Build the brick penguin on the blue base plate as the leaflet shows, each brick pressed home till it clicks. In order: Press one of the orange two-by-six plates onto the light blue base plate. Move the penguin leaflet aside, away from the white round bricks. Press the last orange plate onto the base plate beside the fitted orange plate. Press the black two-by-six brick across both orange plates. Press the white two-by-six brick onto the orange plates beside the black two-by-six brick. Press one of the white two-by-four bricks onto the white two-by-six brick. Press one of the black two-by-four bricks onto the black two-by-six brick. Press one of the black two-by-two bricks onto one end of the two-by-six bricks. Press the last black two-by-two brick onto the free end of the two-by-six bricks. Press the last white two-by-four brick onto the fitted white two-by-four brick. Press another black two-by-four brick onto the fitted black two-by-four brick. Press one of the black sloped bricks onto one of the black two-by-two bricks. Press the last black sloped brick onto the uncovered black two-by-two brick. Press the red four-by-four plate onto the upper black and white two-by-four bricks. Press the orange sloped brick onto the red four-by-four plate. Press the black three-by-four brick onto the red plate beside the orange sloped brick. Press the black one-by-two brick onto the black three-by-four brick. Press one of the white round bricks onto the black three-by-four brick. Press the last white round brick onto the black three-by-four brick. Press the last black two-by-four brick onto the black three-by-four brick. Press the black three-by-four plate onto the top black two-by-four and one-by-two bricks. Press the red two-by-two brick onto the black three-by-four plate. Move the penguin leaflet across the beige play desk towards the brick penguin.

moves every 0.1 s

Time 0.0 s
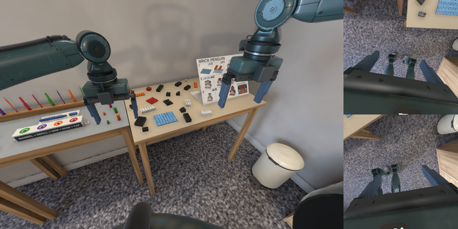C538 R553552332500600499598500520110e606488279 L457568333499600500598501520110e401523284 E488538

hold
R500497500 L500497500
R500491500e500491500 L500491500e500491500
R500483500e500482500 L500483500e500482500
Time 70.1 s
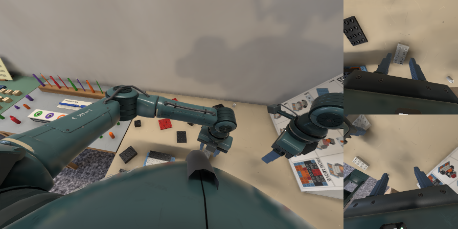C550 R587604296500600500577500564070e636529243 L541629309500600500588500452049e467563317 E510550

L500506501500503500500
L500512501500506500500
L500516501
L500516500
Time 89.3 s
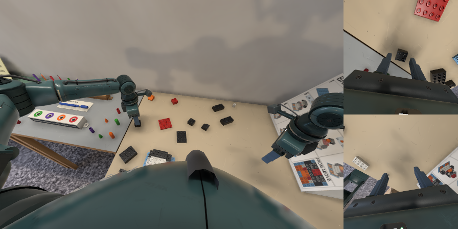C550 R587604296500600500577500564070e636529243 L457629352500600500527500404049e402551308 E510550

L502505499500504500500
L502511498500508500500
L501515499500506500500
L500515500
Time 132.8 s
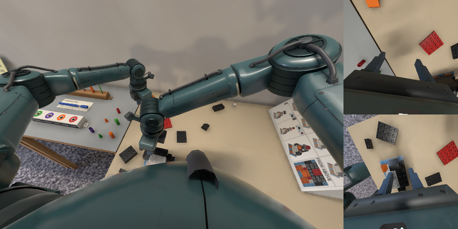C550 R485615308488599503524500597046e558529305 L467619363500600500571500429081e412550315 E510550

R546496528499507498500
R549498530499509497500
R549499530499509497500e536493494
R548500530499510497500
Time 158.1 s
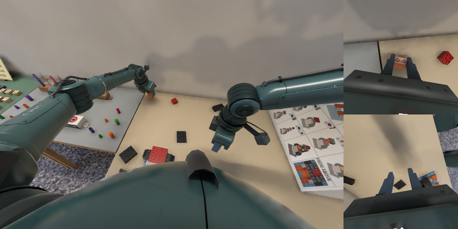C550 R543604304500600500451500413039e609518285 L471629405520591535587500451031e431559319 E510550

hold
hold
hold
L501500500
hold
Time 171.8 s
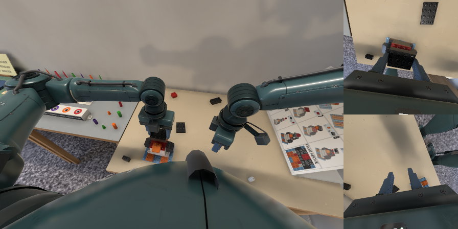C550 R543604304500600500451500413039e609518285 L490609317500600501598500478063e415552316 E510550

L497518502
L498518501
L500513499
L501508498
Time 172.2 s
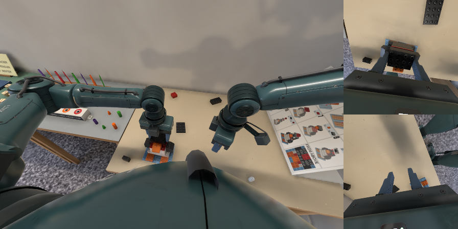C550 R543604304500600500451500413039e609518285 L489615317500600501597500477063e414555315 E510550

L500505499
hold
hold
L499505500
L499509500500500501500
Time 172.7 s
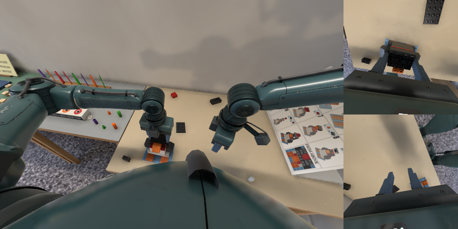C550 R543604304500600500451500413039e609518286 L489616317500600501597500477063e414556315 E510550

L499509500499500501500
hold
hold
hold
L500504500
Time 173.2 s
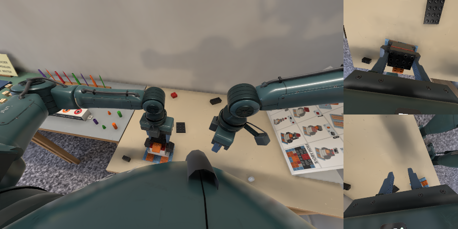C550 R543604304500600500451500413039e609518286 L489616317500600501597501477063e415556315 E510550

L500501500500500500510
L500500500500500500508
hold
hold
L500498500
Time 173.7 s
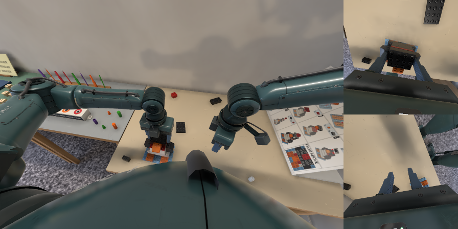C550 R543604304500600500451500413039e609518285 L489616317500600501597501477071e415556315 E510550

L500488500
L500480500
L501484500
hold
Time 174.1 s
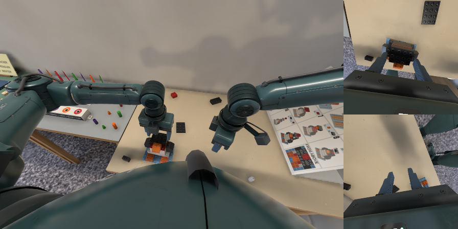C550 R543604304500600500451500413039e609518285 L489611317500600501597501477071e415554315 E510550

hold
L500500500499500500467
hold
L500500500500500500500
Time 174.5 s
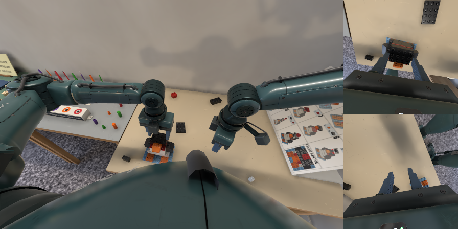C550 R543604304500600500451500413039e609518285 L489610317500600500597500477058e415554315 E510550

hold
hold
hold
L500501500
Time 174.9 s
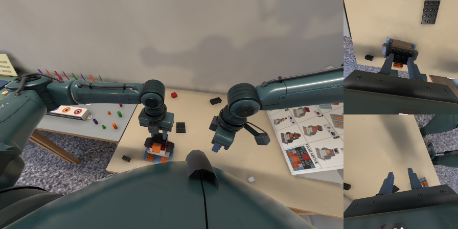C550 R543604304500600500451500413039e609518285 L489610317500600501597501477038e415554315 E510550

L499505500
L499510500500500499500
L499514500
L500516500
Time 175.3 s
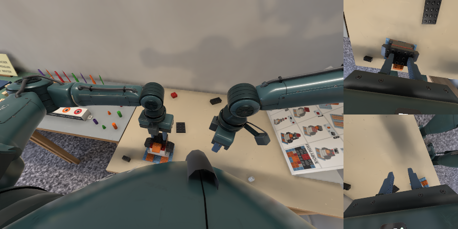C550 R543604304500600500451500413039e609518286 L489613317501600501597500477038e414555315 E510550

L500517500
L500515500e501503500
L500508500
L500503500
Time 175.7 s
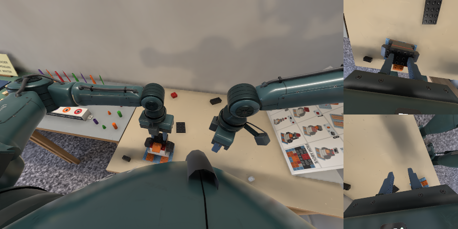C550 R543604304500600500451500413039e609518286 L489613317500600501597500477038e415554315 E510550

L500501500
hold
hold
hold
L500489500
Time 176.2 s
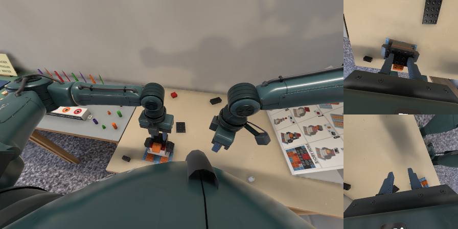C550 R543604304500600500451500413039e609518285 L489613317500600501597500477038e414554315 E510550

L498478499
L490476496500501500500
L479483492500502500511
L466500488500503500500
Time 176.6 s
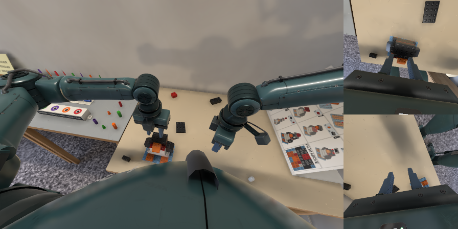C550 R542604304500600500451500413039e609518285 L485605315500600501597500476038e410550314 E510550

L456517484500504500500
L452527482500505500500
L453529482500506500500
L455532483500506501500
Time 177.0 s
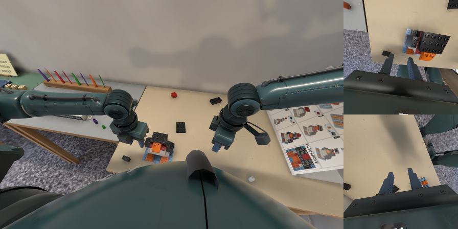C550 R543604304500600500451500413039e609518285 L466614308501600501595499469040e391551299 E510550

L459534485500505501500
L472533490500503500500e482498476
L485529495500502500500
L494518499
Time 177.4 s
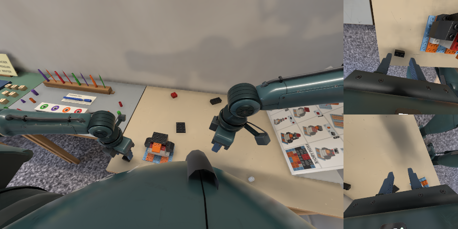C550 R543604304500600500451500413039e609518285 L454627304501600501593499464049e383551289 E510550

hold
hold
hold
hold
L500505500499499500500
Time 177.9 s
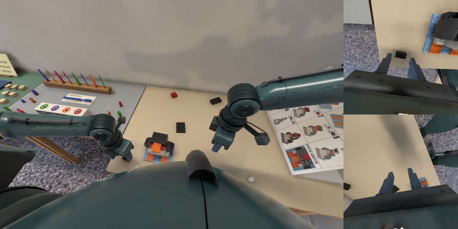C550 R543604304500600500451500413039e609518285 L453629303501600501593500464049e383552288 E510550

L500511501499498500500
L500514501
L500514500
L500511500
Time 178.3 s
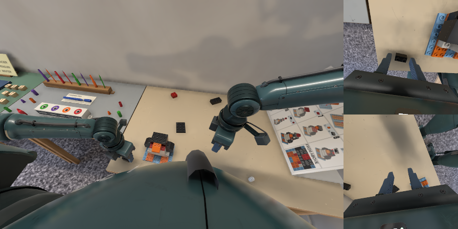C550 R543604304500600500451500413039e609518285 L453634304500600500594499465049e384554289 E510550

L500507500
hold
hold
L500500500500500501460
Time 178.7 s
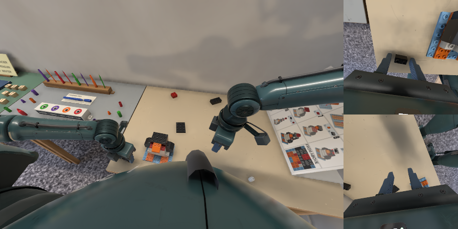C550 R543604304500600500451500413039e609518285 L453636304501600500594499465049e384555289 E510550

L500500500500500501460
L500500500500500500460
L500500500500500500465
hold
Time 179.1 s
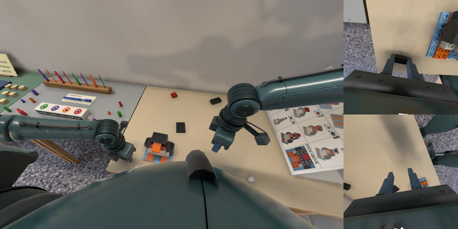C550 R543604304500600500451500413039e609518285 L453636304500600500594500465031e385555289 E510550

hold
L500499500
L500495500
L500490500
L500484500
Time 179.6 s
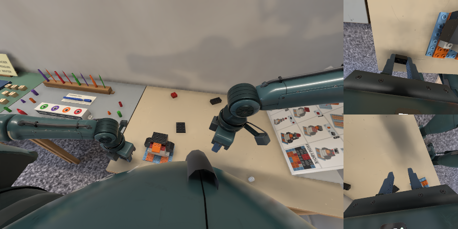C550 R543604304500600500451500413039e609518285 L453634304500600500594500465031e384554289 E510550

L500480500
L500486500
hold
hold
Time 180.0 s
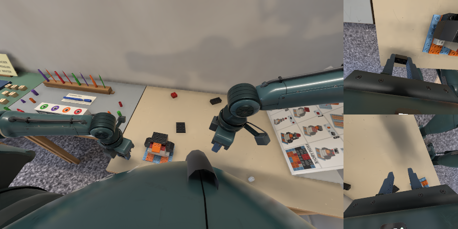C550 R543604304500600500451500413039e609518285 L453628304500600500594500465031e383552288 E510550

hold
L505495517500499499500
L511486531
L520471528500497500500
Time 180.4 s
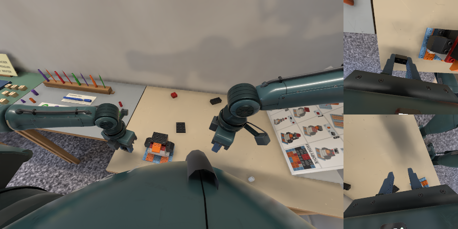C550 R543604304500600500451500413039e609518285 L455626310500600500594499466031e385552291 E510550

L528458515501496500500e518491525
L536453505501495500500e523489530
L542456500500495500500
L550469497499495500500
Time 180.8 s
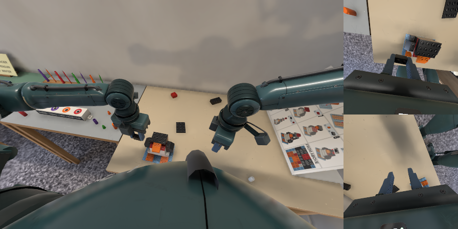C550 R543604304500600500451500413039e609518285 L469608314500600501596500473031e395548304 E510550

L554484497500496500500
L544502498500497500500
L529514499
L514515500
